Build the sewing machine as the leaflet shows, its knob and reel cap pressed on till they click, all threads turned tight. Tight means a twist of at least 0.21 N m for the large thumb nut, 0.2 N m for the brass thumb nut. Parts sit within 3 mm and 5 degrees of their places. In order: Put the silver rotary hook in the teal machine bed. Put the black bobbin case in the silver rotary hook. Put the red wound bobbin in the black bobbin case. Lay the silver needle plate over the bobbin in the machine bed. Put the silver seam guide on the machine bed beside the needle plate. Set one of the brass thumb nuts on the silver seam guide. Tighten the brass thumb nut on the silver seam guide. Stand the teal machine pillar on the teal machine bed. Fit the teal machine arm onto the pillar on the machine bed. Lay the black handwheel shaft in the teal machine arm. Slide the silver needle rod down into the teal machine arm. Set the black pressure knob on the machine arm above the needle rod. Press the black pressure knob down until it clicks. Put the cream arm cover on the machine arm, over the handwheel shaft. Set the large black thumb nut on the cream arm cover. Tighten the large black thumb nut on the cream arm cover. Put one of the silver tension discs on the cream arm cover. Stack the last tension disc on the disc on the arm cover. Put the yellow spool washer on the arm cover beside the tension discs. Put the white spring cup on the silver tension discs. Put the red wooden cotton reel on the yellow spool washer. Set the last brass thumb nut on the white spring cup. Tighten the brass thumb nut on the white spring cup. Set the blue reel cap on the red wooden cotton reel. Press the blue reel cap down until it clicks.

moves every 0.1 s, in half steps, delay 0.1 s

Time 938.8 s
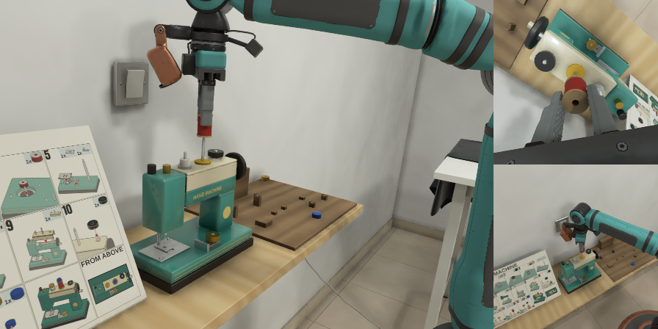C515 R484537444500600501527501404027

hold
hold
hold
R504510499
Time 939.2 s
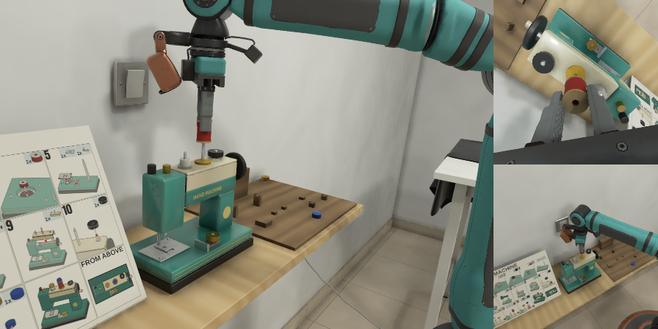C515 R484539444500600501527501404027

R504526499
R504540499
R502544501
R502538501
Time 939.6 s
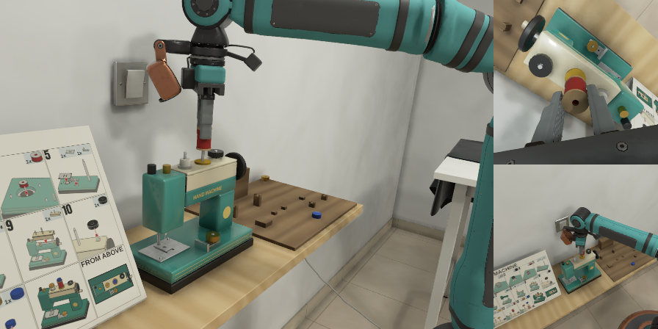C515 R484544444500600501527501404027

R502528501
R504516501
hold
hold
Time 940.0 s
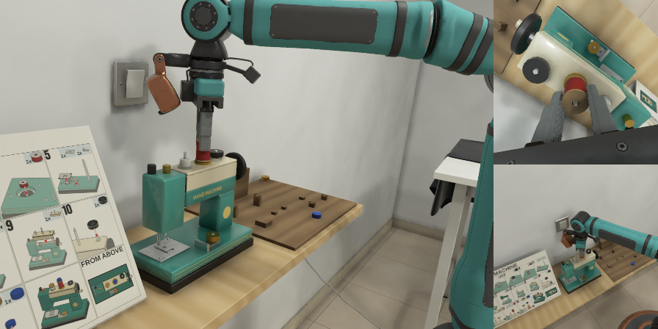C515 R484548444500600501527501404027

hold
R502498501500500500510
R502498501500500500508
hold
hold
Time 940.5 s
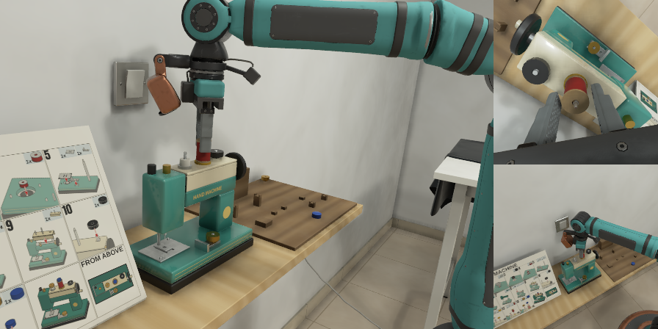C515 R484548444500600501527501404037

hold
hold
hold
hold
R504480499
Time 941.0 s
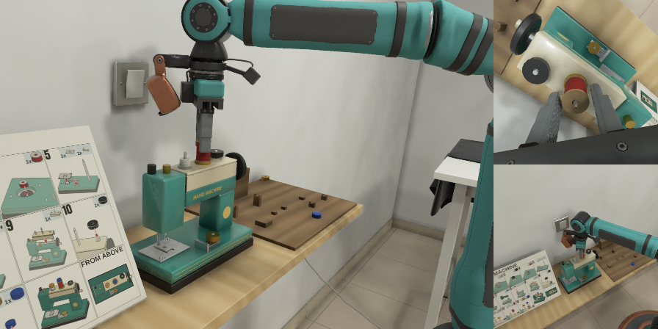C515 R484548444500600501527501404035

R504464501
R507446512500498500500
R513444529501496498500
R524466563501488496500
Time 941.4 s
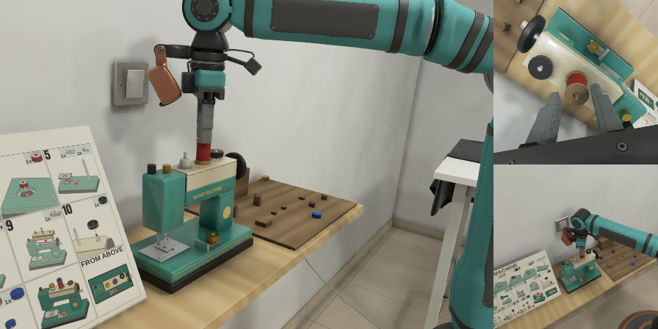C515 R484543445500600501527501404035

R535496595502476494503
R542522622503464490500
R547538633506454487500
R549544634508448486500
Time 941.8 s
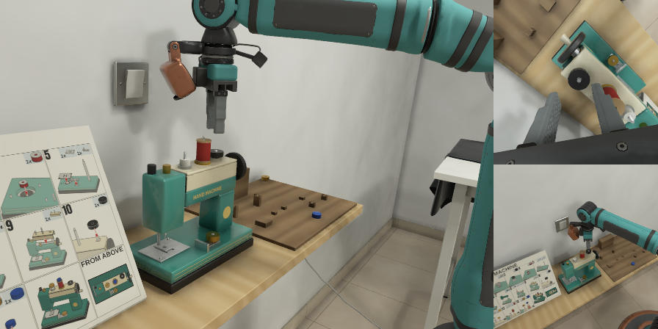C515 R489543460503600502540500409038

R548548634510446485500
R549548635511446485500
R547550637514446487500
R546550637514444488500
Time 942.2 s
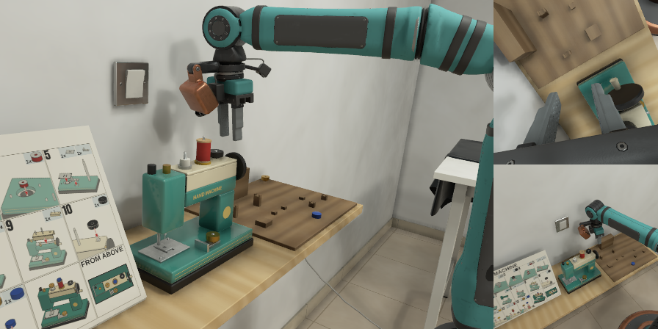C515 R496551482510599508566500425038

R547550637517444488500
R545550638516444488500
R544550638517444489500
R542550637516444492500
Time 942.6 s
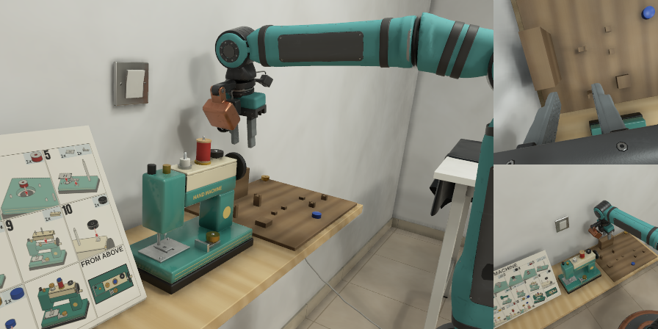C515 R503559504511597519586500448038

R543550636517446493500
R542550637518446496500
R541550636520444497500
R538552635520444498500
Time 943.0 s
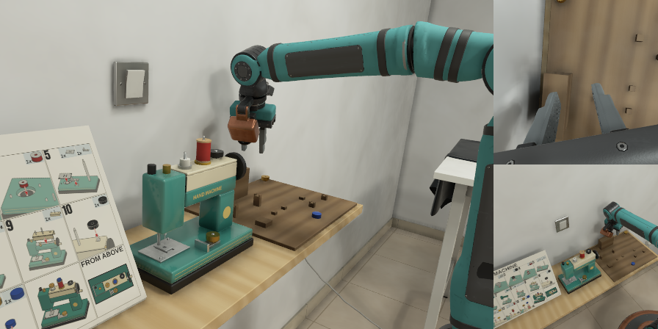C515 R511568529506595532598500481038

R537556633520446498500
R537560631520458500500
R539564629518470499500
R535566619516470500500
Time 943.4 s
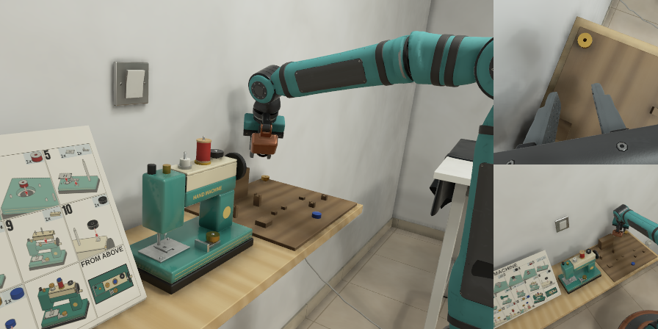C515 R517578551497591542600500506038

R531566608512466501500
R524558585510464501500
R517542561506470501500
R509526535
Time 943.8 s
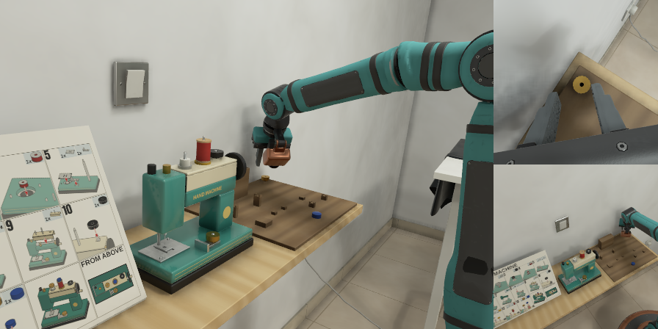C515 R521588566489589545597500525038

hold
hold
hold
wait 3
R499498498
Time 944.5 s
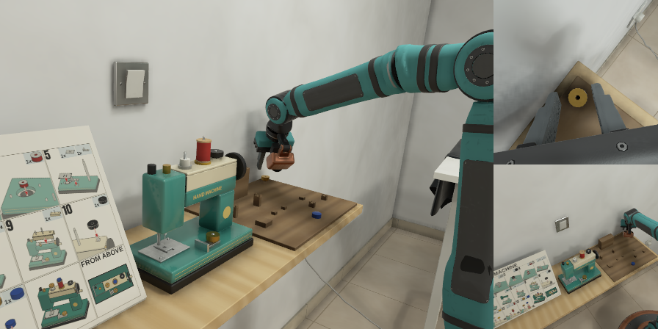C515 R521590568487588545596500528038

hold
R499498496
hold
hold
R501496498
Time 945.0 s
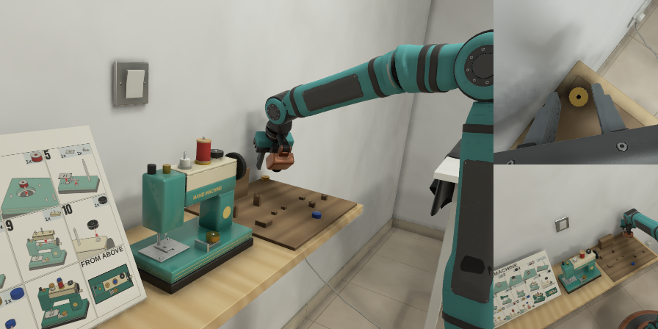C515 R521590568487588545596500528038

hold
R501502498
R501514498
R501528498
R500538500
R501538498
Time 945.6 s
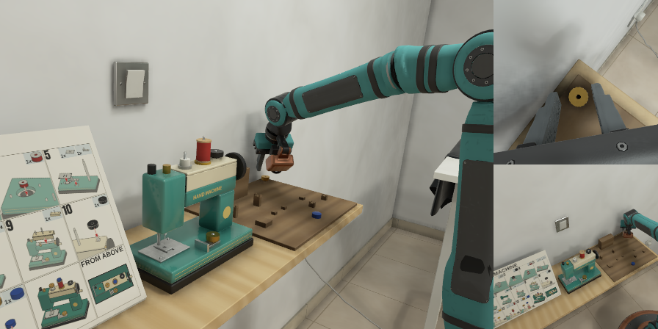C515 R521592568487588545596500528038

R501532498
R501522498
hold
hold
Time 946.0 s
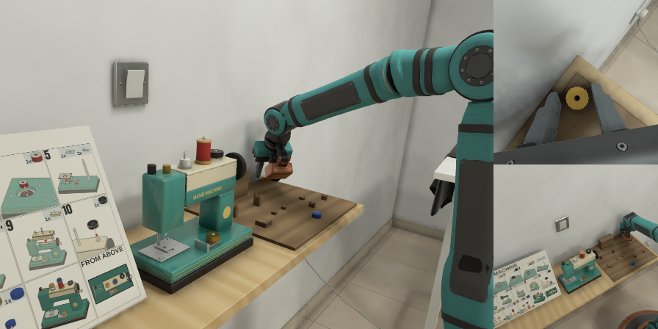C515 R521598568487588545596500528038

hold
R501498498499500502475
hold
hold
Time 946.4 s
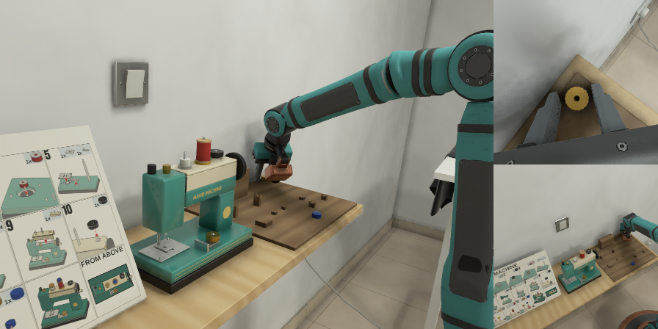C515 R521599568487588545596500528029

hold
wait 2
R501480496
R500462492
R492442469
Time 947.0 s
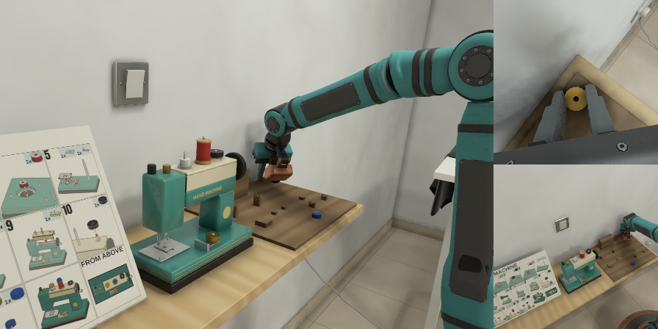C515 R521598568487588545596500528025

R482430441500502500500
R471424413
R466426392
R463430381
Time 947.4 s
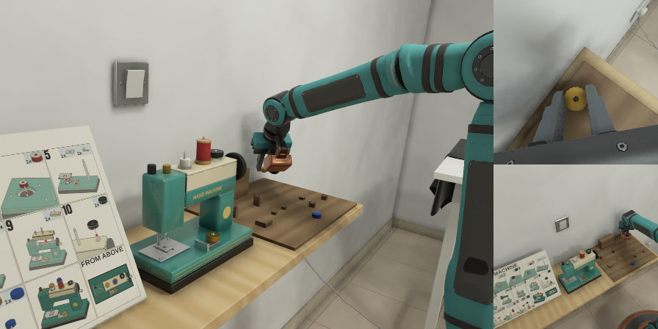C515 R518587559487588545596500527025

R462434377500500500500
R460436375
R460438375500498500500
R461438373
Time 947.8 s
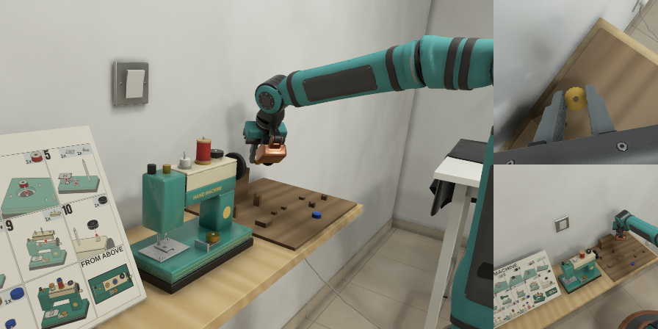C515 R511576539487588546596500527025

R460440375500496500500
R459440374500490500500
R457440373498486499500
R459438373498484499500
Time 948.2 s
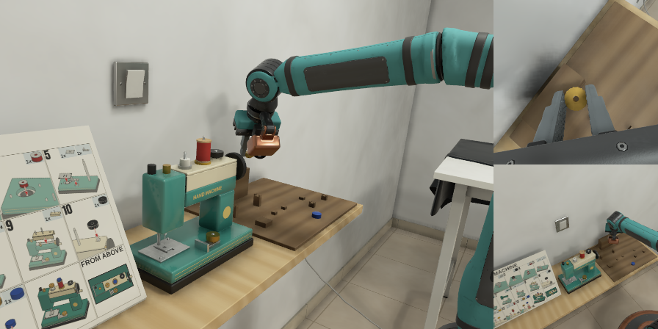C515 R505568521487588546596500529025

R459438373498486499500
R459438374499490502500
R459438374499492502500
R458438375499494502500
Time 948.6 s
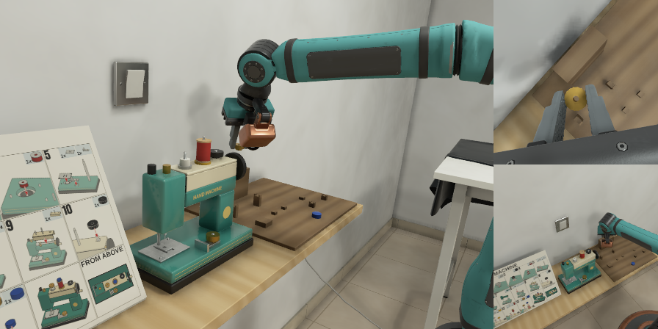C515 R498558501483588544593500536025

R457438374498494499500
R458438373498494499500
R459440373500494500500
R458442372500494500500
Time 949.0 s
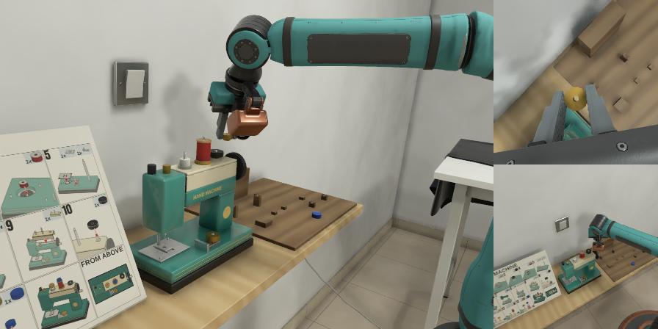C515 R491547478482588543592500539025

R458446371500494500500
R457454370497494501500
R457462367499494502500
R458476371
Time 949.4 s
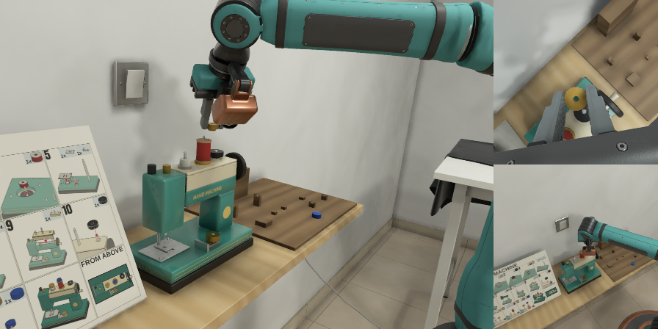C515 R484539457480588543591500542025

R462486378500496500500
R467496401
R476500424
R486502455
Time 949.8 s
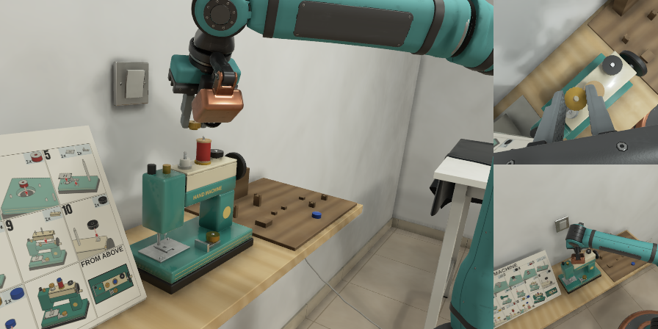C515 R477537438480588543590500543025

hold
hold
hold
hold
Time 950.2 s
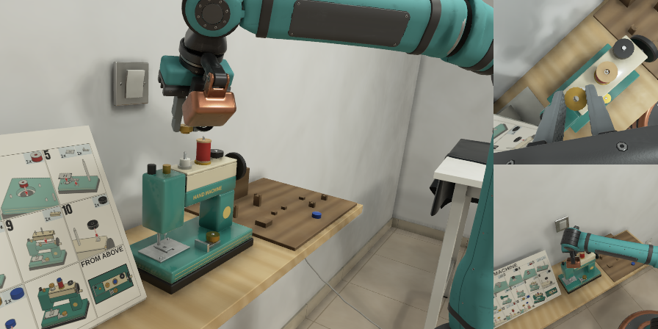C515 R476537434479588542590500544025

hold
hold
R505498503
hold
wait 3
